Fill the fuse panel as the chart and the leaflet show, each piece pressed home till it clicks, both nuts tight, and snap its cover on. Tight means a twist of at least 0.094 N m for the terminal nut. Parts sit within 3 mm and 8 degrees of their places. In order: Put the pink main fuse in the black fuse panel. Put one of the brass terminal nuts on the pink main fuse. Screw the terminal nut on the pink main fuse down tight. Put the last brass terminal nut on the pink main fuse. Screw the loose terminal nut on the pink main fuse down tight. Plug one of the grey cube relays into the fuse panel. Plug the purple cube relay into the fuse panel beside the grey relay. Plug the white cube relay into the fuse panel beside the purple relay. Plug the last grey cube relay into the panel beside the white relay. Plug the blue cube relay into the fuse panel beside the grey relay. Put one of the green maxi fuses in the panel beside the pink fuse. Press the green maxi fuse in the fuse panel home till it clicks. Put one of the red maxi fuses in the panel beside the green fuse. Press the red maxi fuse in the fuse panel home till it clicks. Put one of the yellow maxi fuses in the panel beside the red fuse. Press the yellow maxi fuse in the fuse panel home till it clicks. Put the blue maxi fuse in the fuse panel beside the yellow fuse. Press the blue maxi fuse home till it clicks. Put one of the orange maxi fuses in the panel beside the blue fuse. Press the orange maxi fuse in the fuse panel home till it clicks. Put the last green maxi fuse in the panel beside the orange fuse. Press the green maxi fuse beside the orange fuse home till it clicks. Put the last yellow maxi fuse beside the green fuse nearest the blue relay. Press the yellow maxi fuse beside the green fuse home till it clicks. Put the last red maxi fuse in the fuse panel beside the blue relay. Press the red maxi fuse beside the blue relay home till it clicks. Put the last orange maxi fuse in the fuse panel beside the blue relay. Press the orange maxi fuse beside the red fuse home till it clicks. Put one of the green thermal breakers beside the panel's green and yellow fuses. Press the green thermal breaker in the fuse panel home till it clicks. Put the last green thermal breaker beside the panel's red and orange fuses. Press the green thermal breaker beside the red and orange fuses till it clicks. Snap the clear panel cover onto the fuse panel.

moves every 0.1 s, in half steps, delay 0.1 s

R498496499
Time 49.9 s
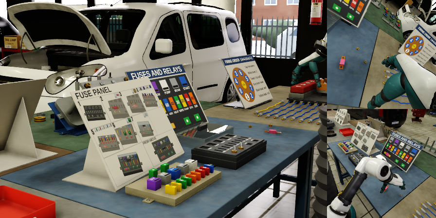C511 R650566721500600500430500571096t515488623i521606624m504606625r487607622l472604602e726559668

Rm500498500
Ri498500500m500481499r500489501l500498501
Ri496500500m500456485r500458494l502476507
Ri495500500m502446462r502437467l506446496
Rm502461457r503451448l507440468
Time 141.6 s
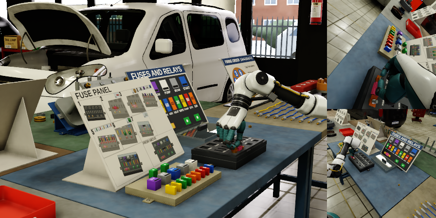C511 R559604597500600500433500426001t516534606i518558608m507543571r490540563l479540557e650575617

R502498501501562502500t503516491i503484490m500500497r500500497l500500498
R502498501500562500500t505516491m500500497r500500497l500500498
R502500501500558500500t505517490i502483489m500500497r500500497l501501498
R502500501502544499500
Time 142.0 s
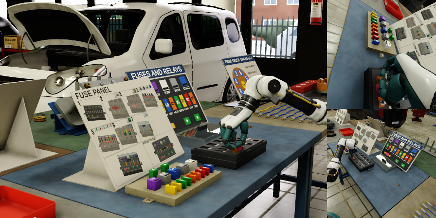C511 R559604597500600499409500459001t513534606i520559608m507543568r490540560l479540554e655580611

R502500501502530499500t507518489i502482488m500500497r500501498l500501498
R501500504502524499500
R502500506500522500500t509519488m500501497r500501498l500501498
R502500506500522500500
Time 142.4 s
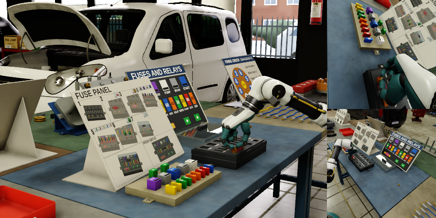C511 R559604596500600500403500476002t513534606i519559608m507544564r490541558l478541552e657581607

R502498508502526499500
R502498508502540499500m500501499r500501499
R502500508502554501500
R505498509502560501500
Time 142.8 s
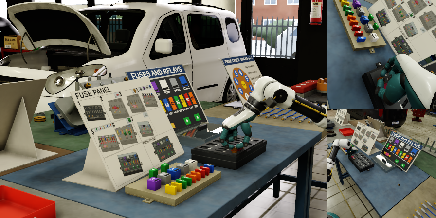C511 R559604595500600500400500502001t518535606i519557608m507545563r490542556l479542551e658582600

R505498511502562499500
R506498513502562499500t503518489r499501499
R506498513502558499500t503517490i503483490
R505496511501544502500i502488494
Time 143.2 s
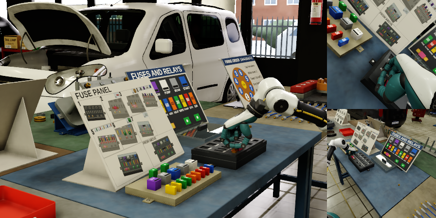C511 R559604596500600500409500542000t520540603i520551604m507545563r490543556l478542551e658580592

R507500508500532500500
R507502510502522499500t500515492i503487493
R507502508501514498500t500516491i502487492
hold
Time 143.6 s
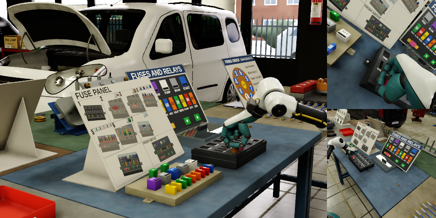C511 R559604596499600500417499556000t520540605i520550605m507545563r490543556l478542551e656579589

Rt500517490i503486491
R502496501500500500500
Rt500516490i503487491
Rt500515489
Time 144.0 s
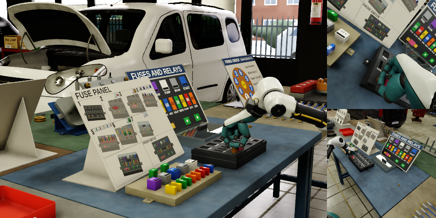C511 R559603596500600500418500557000t520541605i520550606m507545563r490543556l478542551e656578589

hold
hold
R506496507500498500500t501514489i504488490l499500500
R508496512500494500500t500509491i502493493m500500502r500500501l500499501
Rt498498497i500504499m500499505r500499504
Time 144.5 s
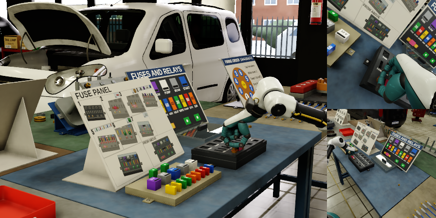C511 R559604596500600499416500555000t520541604i520550605m507545563r490543556l478542551e656579589

R507494510502492499500t498488503i499515503m500499507r500499506l502497506
R505490511502456499500t498486503i498517504m500499508r500498508l501498507
R505492509500414500500t499490502i498515504m499499507
R501494502498390501500t499497500i499504501
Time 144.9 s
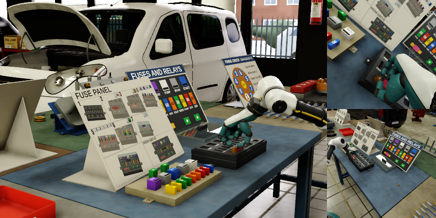C511 R560603598501600500404501529012t518528606i518567608m506543573r490541565l479539558e658581595

R497494497499384502500t500501499i500499500m500500502r500500502l500500501
R496494495499382502500t500502500i500497500
R498494494499384502500i500497500
R498498494498384501500t500502500
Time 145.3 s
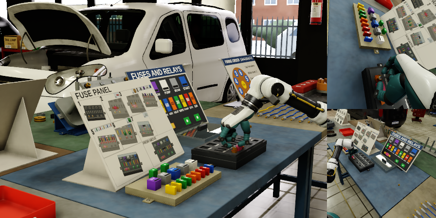C511 R559603597500600501413501450010t518529606i518565608m506543574r490541566l478539559e654579613

R501504496498392501500
R501502498498428501500
Ri500499500
R503496497498494501500
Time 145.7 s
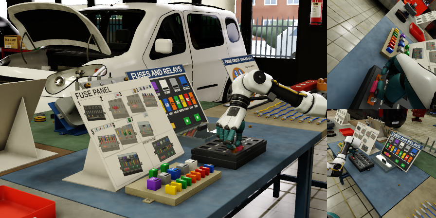C511 R559604597500600501449501414008t518531605i518564608m506543574r490541566l478539559e646572618

Rt499501500
Rt500501501
R502498499t500504501i501495500
R501498498500502500500
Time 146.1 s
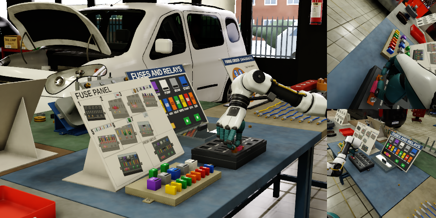C511 R559604597500600500449500414005t518532606i518562608m506543574r490541566l478539559e646572618

R501500498500504500500t500503501i500494500
R501500498500506500500i500500499
R502500499500516500500t500499500i500499499
R502500499500536500500t501501498i501495497m500500499r500500499
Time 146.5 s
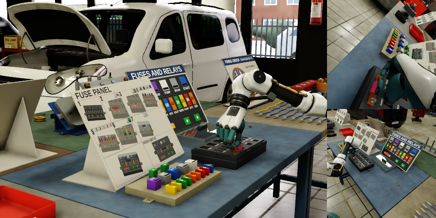C511 R559604597500600500446500416001t517535606i518560608m506543575r490541566l478539559e646572618

R504500499500554500500m500500497r500500498l501501499
R504500499500560500500i501494498r500500497l501501498
R506498498500562500500t501503499m500500497
R504500499500562500500i501493497r500500498l500500498
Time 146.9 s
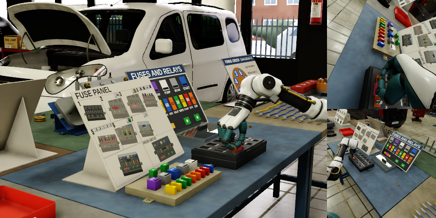C511 R559604597500600500417500444002t517534606i519559608m506543571r490541564l479540557e653578614

R504500499500562500500t501504498m500500498r500500498
R504500499500562500500t501505497i501492496
R506500498500562500500
R505500496502562499500t502507497i502492496m500500499r500501499l500501499
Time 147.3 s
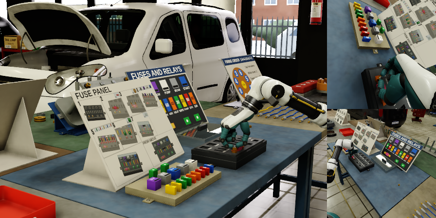C511 R559604598500600499401500484001t517534606i518558608m507543569r490541562l479540556e658581606

R505500496502560499500
R505500494502560499500t502508496i501491496m500500499r500501498
R505500494500562500500
R505500496500562500500t503509495i501490495m500501499l501500499
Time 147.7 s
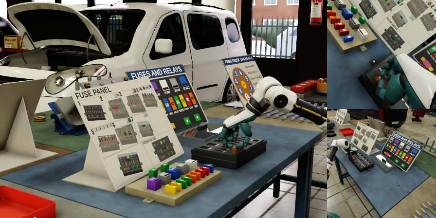C511 R559604598500600500404500526001t516534606i518558608m507543568r490542560l478541555e658581596

R505500496500562500500
R503500495500562500500t504510494i502489494m500500498r500500499
R502500493500562500500
R500500494499562498500t505512493i503488493m500500499r500500499l500500499
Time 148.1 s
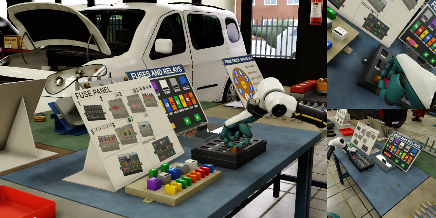C511 R560604598499600499420500560001t515534606i518558608m507544567r490542560l479540554e657579590

R500500494501548498500
R495500491500526500500t505513493i501487492m500500499r500501499
R494498487i496486491l500500499
R495498489500500500500
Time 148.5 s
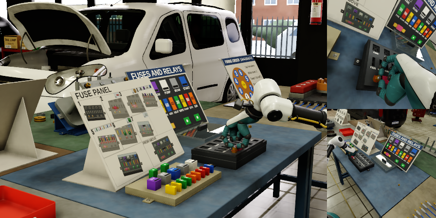C511 R560605598500600500439500580000t514535605i522557608m507544566r490542559l478541553e653576586

Rt508514492i500486491m500501499r500500499l500501499
Rt506511495i500488493
R495496491500496500500t502504498i500496498m500499500l501500500
R498496492500488500500t501499500i502501500m500499501r500500501l500499501
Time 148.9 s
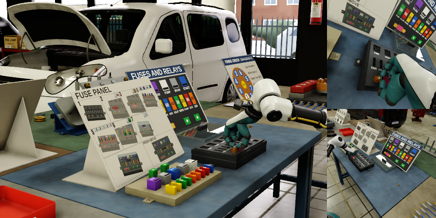C511 R560604598500600500439500579000t512536605i519556608m507545565r490542558l478541552e653576586

R498492492500454500500t501496500i502503500
R496488493500416500500t501495502i501504500
R499488496500396500500t501497500
R501490502501390502500t501500500i500503500m500500501r500500501l501500501
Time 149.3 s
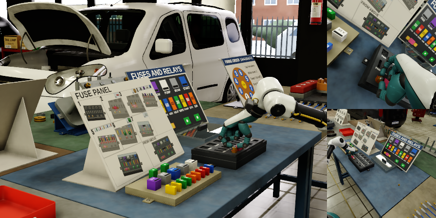C511 R559604597501600500409501541006t513531606i521561608m507544566r490542559l478540553e657580592

R501494502499390502500t502501500i498502500m500500505r500500502
R500494500499390502500t503500500m500500506l500500503
R499494496498390501500m500500506r500500502l500500503
R501494496500388500500i499500500r500500502l500500503
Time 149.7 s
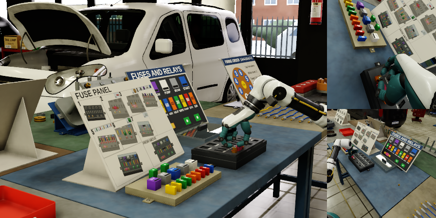C511 R559603597500600501406500466006t516531606i519563608m507543572r490542561l478540556e656580609

R501500496498388501500t501500501
R501506498498396501500m500500501r500500502
R501502498496432501500l500500501
R501500498498472501500r500500502
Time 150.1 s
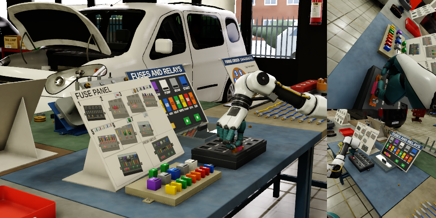C511 R559604597500600501444500417006t517532606i518562608m507543574r490542563l478540558e648574617

Rr500499501
Rl501499501
Rt500499501r500499501
Rt500504500i500495500r500499502
R502498499500504500500
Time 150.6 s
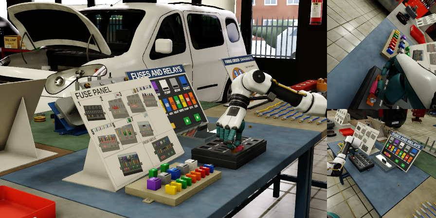C511 R559604597499600500449500414006t518532606i518562608m507543574r490541565l479539559e646572618

Ri500495500
R504498499500504500500t500501501i500499500
R504498499499516498500t501504497i502493496m500500499r500500499l500500499
R502498501499538498500t502512493i503487492m500500497r500500497l500500497
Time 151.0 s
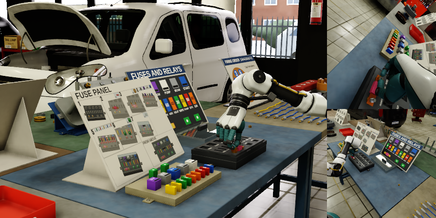C511 R559604597499600500448499415001t517535606i518559609m507543574r490540566l479539559e646572618

R504498501500556500500t503517490i504482488
R506498500500562500500t502517490m500500497r500500497l501501497
R506498498500562500500t503518489i502481488m500500497r500500497
R502496499500500500500m500500497r500500497l501501498
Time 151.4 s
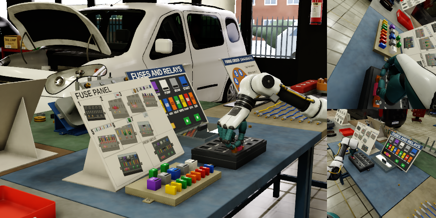C511 R559604597500600499420499440001t514535606i519559609m507544570r490540563l479540556e654578614

Rt508519488m500500497r500500497l500500498
Rm500500497r500500497l500500498
hold
Rm500500497r499501498l500501498
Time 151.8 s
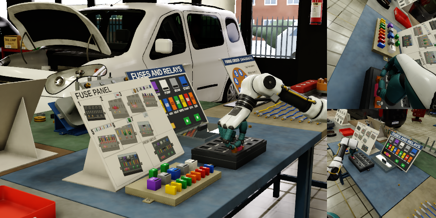C511 R559604596500600499424499435001t514534606i518558609m507544566r491540559l479540553e652577616

Rt506518489i504482488
Rt503509495i502491495m500500499r500500499
R502496499t500499500i499500500m500500502r501499501l500499501
R502494499t499497500i499502500
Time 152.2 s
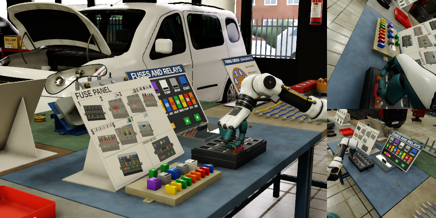C511 R559604597500600499424499435001t515534606i519558609m507544564r490541557l479541552e652577616

Rt500495502i499505500
R502480499t500490500i499512499m500500503r500500502l500500502
R504460501t502493499i499510499m500500505
R509448516500508500500t502496499i499506499m500500506r499501504l501498503
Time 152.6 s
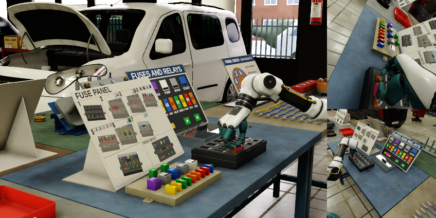C511 R559602597500600499423499436014t514526607i517567608m507543568r491540560l478540554e651577616

R514452542501518502500t502499500i500501500m499500505r499500504l501498503
R521466565501528502500r500500504l501499503
R524482574501534502500r500500502l500500502
R524490576500538500500m500500501r500500502
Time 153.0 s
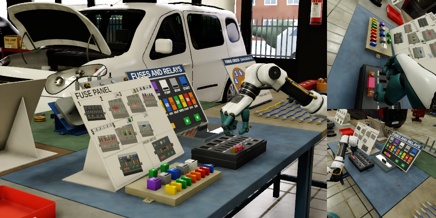C511 R562594606499600500415499447017t517524606i517570608m506543573r490540564l479538558e656577626

R524494574501538502500l500500501
R524496574501538502500
R524498574502538501500l500501501
R522498575502538501500
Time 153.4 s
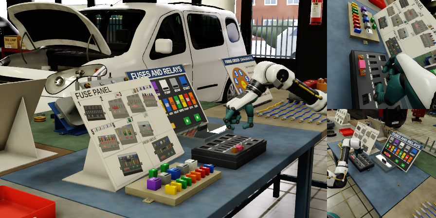C511 R566594622498600500404498472017t517524606i517570608m506543574r490540566l479538559e664577640

R522496575501538502500
R524496576501538502500
R524496576501538502500
R524496574501540502500
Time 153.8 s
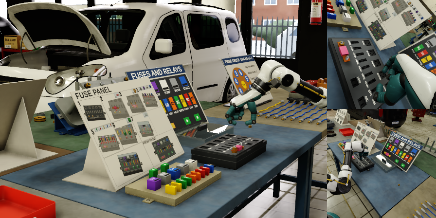C511 R570594638497600501400497499017t517524606i517570608m506543574r490540566l479539559e672572653

R521496573502540499500
R522498575502538499500
R522498575501538502500
R524498576501538502500
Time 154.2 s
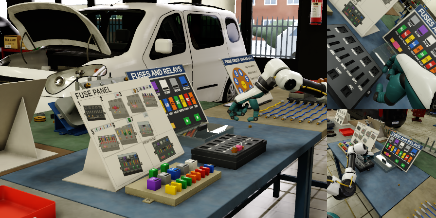C511 R575594654497600503404496526017t517524606i517570608m506543574r490540566l479539559e678564665

R524496574501540502500
R522496575502540501500
R522496575502538501500
R522496575502538501500
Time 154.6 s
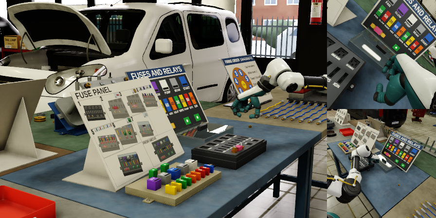C511 R579594670496600504415494552017t517524606i517570608m506543574r490540566l479539559e682553675

R522496575501538502500
R522496575500540500500
R522496575500540500500
R522496575501538502500
